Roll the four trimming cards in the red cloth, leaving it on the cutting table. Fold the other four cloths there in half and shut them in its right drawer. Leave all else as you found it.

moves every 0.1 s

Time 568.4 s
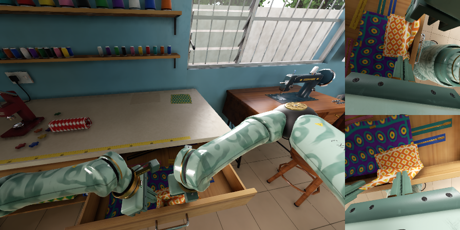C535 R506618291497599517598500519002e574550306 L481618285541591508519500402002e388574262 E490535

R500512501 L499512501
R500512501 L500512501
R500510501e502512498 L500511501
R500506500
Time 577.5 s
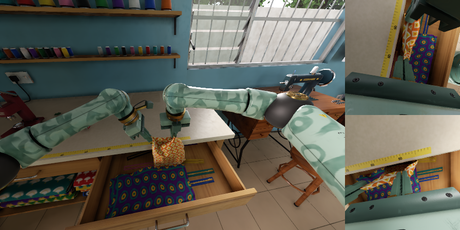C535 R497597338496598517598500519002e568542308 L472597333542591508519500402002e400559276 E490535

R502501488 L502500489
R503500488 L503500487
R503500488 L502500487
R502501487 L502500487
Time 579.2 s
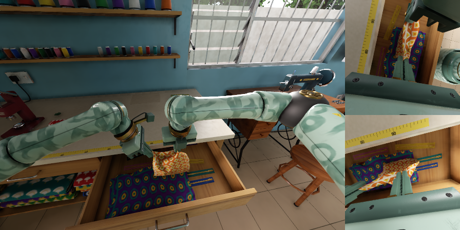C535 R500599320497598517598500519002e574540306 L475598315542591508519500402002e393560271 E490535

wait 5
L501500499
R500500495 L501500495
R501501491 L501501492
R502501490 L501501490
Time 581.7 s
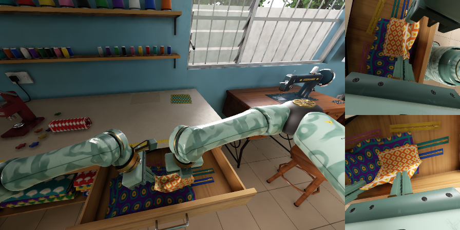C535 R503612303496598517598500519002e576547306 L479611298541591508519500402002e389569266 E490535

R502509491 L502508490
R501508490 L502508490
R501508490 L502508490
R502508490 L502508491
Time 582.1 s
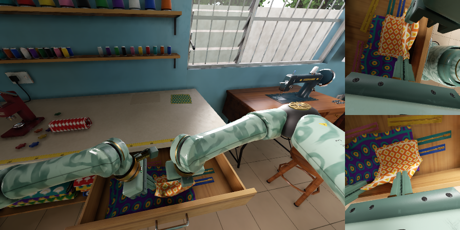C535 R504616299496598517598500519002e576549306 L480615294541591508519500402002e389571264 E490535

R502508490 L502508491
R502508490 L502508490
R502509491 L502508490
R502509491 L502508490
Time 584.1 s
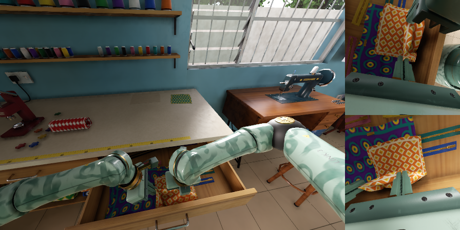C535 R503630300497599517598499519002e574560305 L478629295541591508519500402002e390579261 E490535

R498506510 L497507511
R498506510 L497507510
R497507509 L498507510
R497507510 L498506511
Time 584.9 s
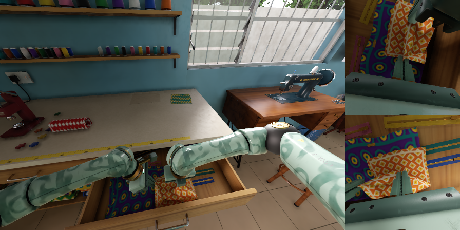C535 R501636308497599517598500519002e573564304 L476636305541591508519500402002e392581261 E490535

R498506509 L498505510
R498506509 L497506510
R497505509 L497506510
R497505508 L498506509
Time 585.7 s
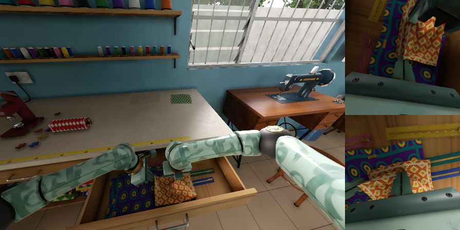C535 R499642316497599517598500519002e571568304 L474641313542591508519500402002e396583263 E490535

R498505507 L498505508
R499504507 L499504507
R499502504 L499502504
hold
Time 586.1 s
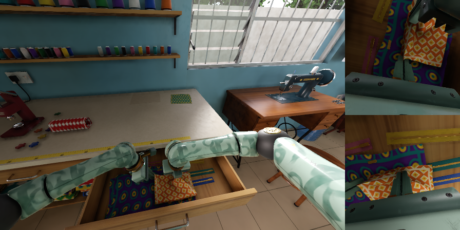C535 R499643319497599517598500519002e570569304 L473643316542591508519500402002e397584263 E490535

hold
hold
R502495498 L502496498
R503490497 L503492497
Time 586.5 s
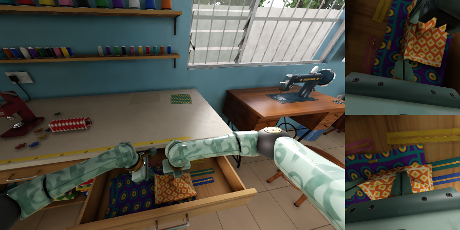C535 R499642319497598517598500519002e570568304 L474642316542591508519500402002e397584263 E490535

R504488496 L504490496
R504488496 L505491496
R505489498 L507492498
R507491498 L509494499
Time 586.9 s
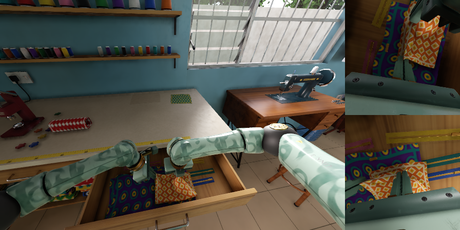C535 R501638318497598517598500519002e573565304 L476639315541591508519500402002e397582264 E490535

R509492499 L510495499
R510493499 L510496499
R511493500 L511496499
R510494500 L510496500
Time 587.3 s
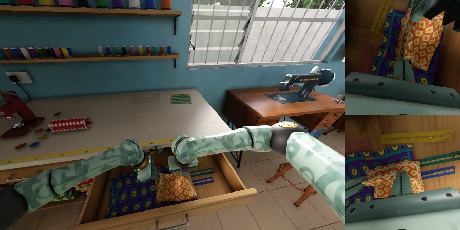C535 R505635317497598517598500519002e577563304 L480637315541591508519500402002e400582266 E490535

R506496499 L506497500
R502499499
hold
hold
R500497499
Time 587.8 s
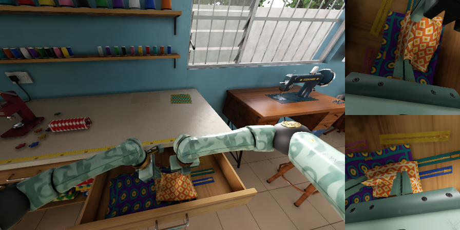C535 R506634317497598517598500519002e578562303 L481637315541591508519500402002e401582267 E490535

R500494499500500501518
R500493500
R500494500500500500510
R500494500 L497502500
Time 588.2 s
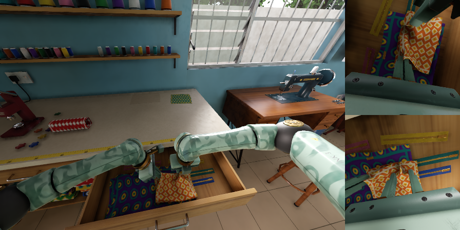C535 R506632317496598517598500519030e579561304 L481637315541591508519500402002e401582267 E490535

R500495500 L494504501
R501494500 L492505501
R502493499 L492505501
R503492499 L492505502
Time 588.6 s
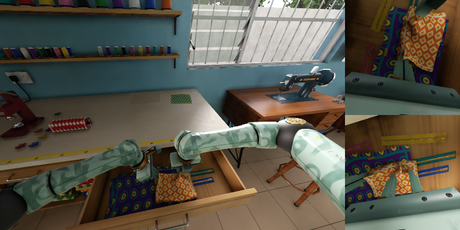C535 R507629317496598517598500519030e580559304 L478639315542591508519500402002e399583266 E490535

R503491500 L492505502
R502490500 L492505501
R502490500 L492504501
R501491500 L492504501
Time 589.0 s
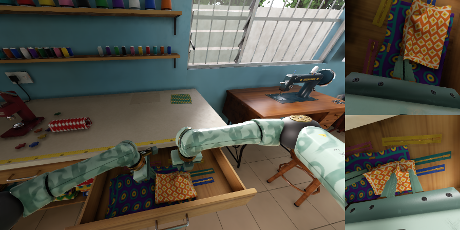C535 R508625318496598517598500519030e581557304 L475641316542591508519500402002e398583264 E490535

R501493500 L493505501
R500496500
hold
hold
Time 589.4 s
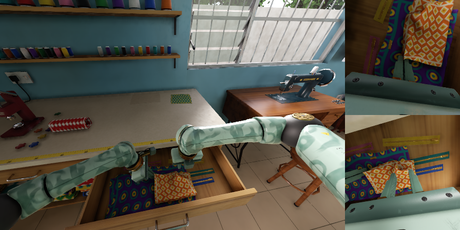C535 R508624318496598517598500519030e581556304 L473643316542591508519500402002e397584264 E490535

hold
L500501500
L500502500501500500516
L499501499
L498500499500500500505
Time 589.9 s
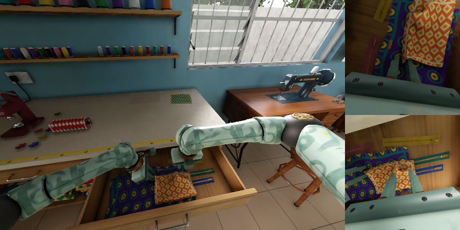C535 R508624318497598517598500519030e581556304 L473643316542591508519500402018e397584263 E490535

R500499499 L497498499
R501498499 L495496498
R502491500501500500500 L493489497
R502483501503501500503 L491482496500500500503
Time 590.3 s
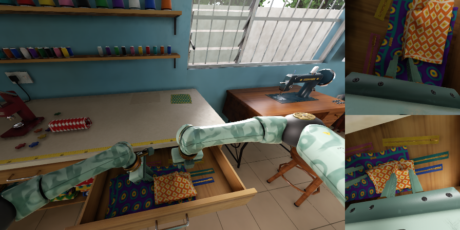C535 R508622318497598517598500519030e582555304 L471641316541591508519500402022e395583262 E490535

R502480501504501501500 L488477494
R503480500503500501500 L486475493500501501503
R504479501503500500500 L483472493499501503500
R503480501503500500500 L480469492499500505504
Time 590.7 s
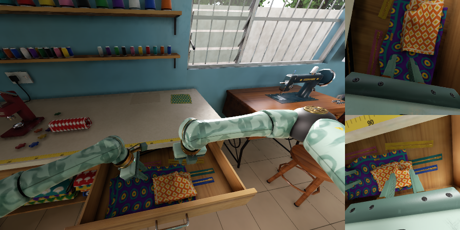C535 R509615318496597522598500518033e584549304 L466632314540591508518501402028e388576261 E490535

R503480501503500501500 L477467490499500506500
R503480500503500501504 L476466489498500506504
R503480501503500500500 L477465490498500506500
R503479501504500500500 L477465491499500506504
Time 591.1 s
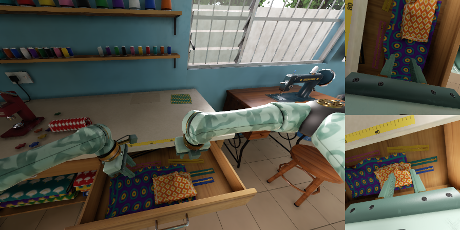C535 R511606319495596526598500518037e586544303 L456618310533594507519500402036e381565259 E490535

R503479501504500500500 L476465491499500506500
R503480500503500501503 L476465490498500506504
R503480501503500501500 L476465490498500506500
R503481501503500500500 L478468491499501505500
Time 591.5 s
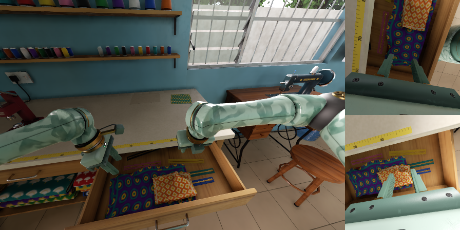C535 R512596320494594532598500518040e588539302 L444601305523597505519501402044e376554256 E490535

R502488500 L487480494499501503500
hold
L500499500
hold
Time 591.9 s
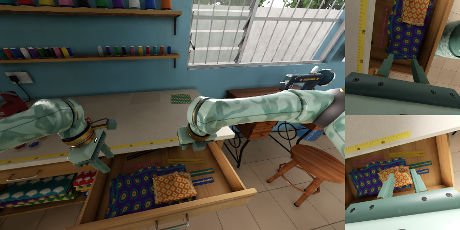C535 R513593320494594534598500518040e588537301 L441596304521598504518500402044e374550254 E490535

R498499502500500500496
R490499516502500501500
R482499531504499501497 L500500500
R478499538505498501500
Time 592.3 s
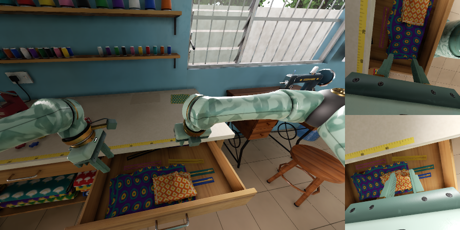C535 R510593325493593535598500519033e585538303 L440596304521598504518500402044e374550255 E490535

R477498539505498501496
R477498539505499501500
R477498540505499502496
R477499539505498502500
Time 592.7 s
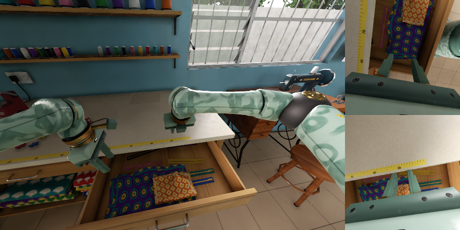C535 R500593342491591541598500521025e574541306 L440596304521598504518500402044e374550255 E490535

R478499539506498501496
R477498539506498501500
R477498539505498502497
R477499539505499502500
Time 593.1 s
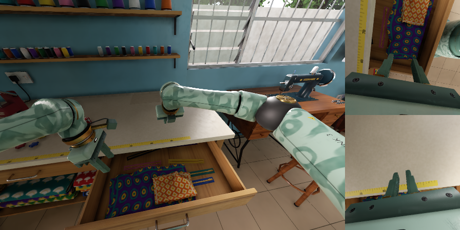C535 R490593359489588546597500523018e562545308 L440596304521598504518500402044e374550254 E490535

R477498540506499502496
R477498539506498501500
R478498539506498501496
R479498537505499501500
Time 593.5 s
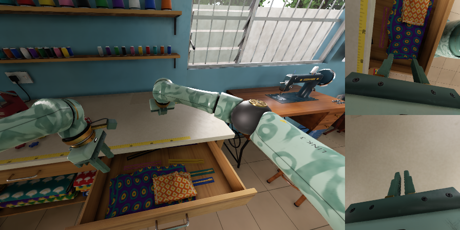C535 R478593378486584553597500526010e546548308 L440596304521598504518500402044e374550254 E490535

R479498534505499502500
R485498524504499501500
hold
hold
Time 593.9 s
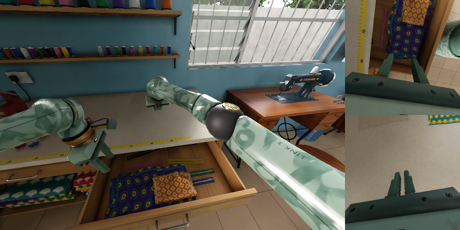C535 R472592388484582556596500527010e529548303 L441596304521598504518500402044e375550254 E490535

R501499501
hold
hold
hold
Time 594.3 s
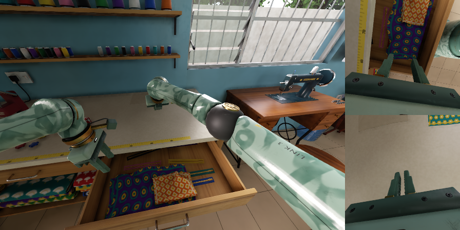C535 R472592388484581556596500527010e529548303 L440596304521598504518500402044e375550254 E490535

R501499499
R502499499
R502499500 B500499501
R502499500 B500499503
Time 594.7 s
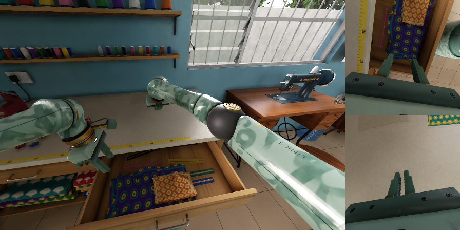C535 R473592389484581556596500527010e530548304 L440596304521598504518500402044e375550254 E490535

R503499500 B500499504
R504499500501501500500 B500499504
R504500500 B500498504
R505500500500501500500 B500497505
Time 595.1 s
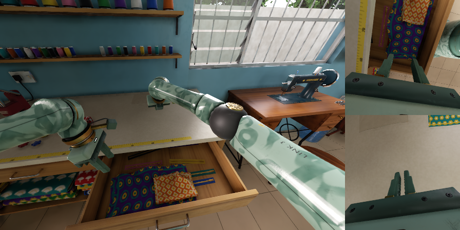C535 R474592389485581557597500526010e532548304 L440596304521598504518500402044e375550254 E490535

R507499501 B499497505
R507498500500502500500 B499497506
R506499500 B500497507
R507499501500502500500 B500497508
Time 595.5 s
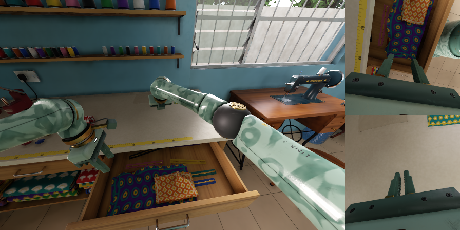C535 R477592389486581557597500524010e534548305 L440596304521598504518500402044e374550255 E490535

R509500501 B499497509
R509499500500502500500 B499496509
R510499500500502500500 B500496510
R511499501500502500500 B500495510
